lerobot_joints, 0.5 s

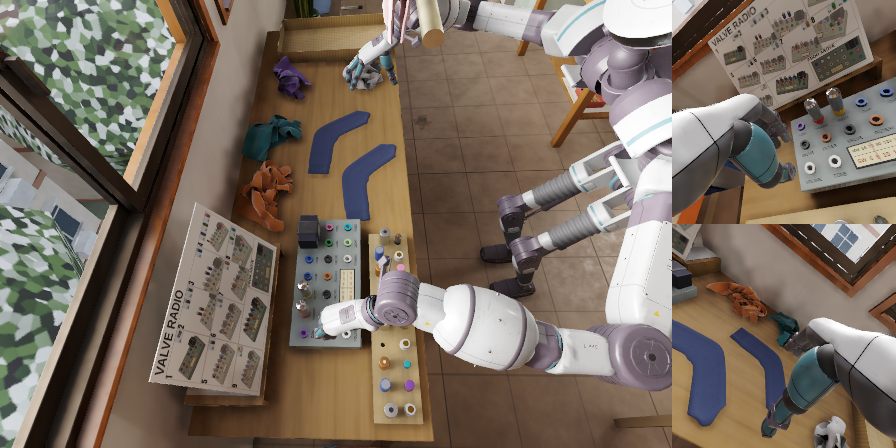R joints 87 58 -39 119 -123 92 -135, 708 -295 1052, 0 0 -100, 100 0 0, 119, tips 21 -14 152, 30 130 154, 6 130 155. L joints 95 62 -57 87 60 -66 30, 856 498 958, 1 0 -100, -99 -13 -1, 36, tips 22 -30 153, 34 -86 154, 9 -87 154. Torso joints 398. Base. Camera 817 735 1867, 4 -51 -86, -100 4 -7
{"right_j1.pos": 87.2, "right_j2.pos": 58.2, "right_j3.pos": -39.0, "right_j4.pos": 119.2, "right_j5.pos": -123.1, "right_j6.pos": 92.0, "right_j7.pos": -135.2, "right_grip.pos": 100, "right_thumb_x.pos": 21.3, "right_thumb_y.pos": -13.5, "right_thumb_z.pos": 151.9, "right_index_x.pos": 30.0, "right_index_y.pos": 129.6, "right_index_z.pos": 153.6, "right_middle_x.pos": 5.7, "right_middle_y.pos": 130.2, "right_middle_z.pos": 154.5, "left_j1.pos": 95.0, "left_j2.pos": 62.4, "left_j3.pos": -56.9, "left_j4.pos": 86.9, "left_j5.pos": 59.8, "left_j6.pos": -66.3, "left_j7.pos": 29.9, "left_grip.pos": 30, "left_thumb_x.pos": 21.5, "left_thumb_y.pos": -29.9, "left_thumb_z.pos": 152.7, "left_index_x.pos": 34.1, "left_index_y.pos": -86.2, "left_index_z.pos": 154.5, "left_middle_x.pos": 9.3, "left_middle_y.pos": -86.6, "left_middle_z.pos": 154.3, "t1.pos": 398.3, "forward.pos": 0.0, "left.pos": 0.0, "turn_left.pos": 0.0}

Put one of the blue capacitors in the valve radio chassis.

{"right_j1.pos": 87.2, "right_j2.pos": 58.2, "right_j3.pos": -39.1, "right_j4.pos": 119.1, "right_j5.pos": -123.2, "right_j6.pos": 92.0, "right_j7.pos": -135.3, "right_grip.pos": 100, "right_thumb_x.pos": 21.2, "right_thumb_y.pos": -13.5, "right_thumb_z.pos": 151.9, "right_index_x.pos": 30.0, "right_index_y.pos": 129.5, "right_index_z.pos": 153.6, "right_middle_x.pos": 5.7, "right_middle_y.pos": 130.2, "right_middle_z.pos": 154.5, "left_j1.pos": 87.4, "left_j2.pos": 75.4, "left_j3.pos": -55.6, "left_j4.pos": 90.3, "left_j5.pos": 68.3, "left_j6.pos": -57.5, "left_j7.pos": 23.6, "left_grip.pos": 30, "left_thumb_x.pos": 21.6, "left_thumb_y.pos": -29.7, "left_thumb_z.pos": 152.7, "left_index_x.pos": 34.1, "left_index_y.pos": -86.3, "left_index_z.pos": 154.4, "left_middle_x.pos": 9.1, "left_middle_y.pos": -87.4, "left_middle_z.pos": 153.6, "t1.pos": 398.6, "forward.pos": 0.0, "left.pos": 0.1, "turn_left.pos": 0.0}
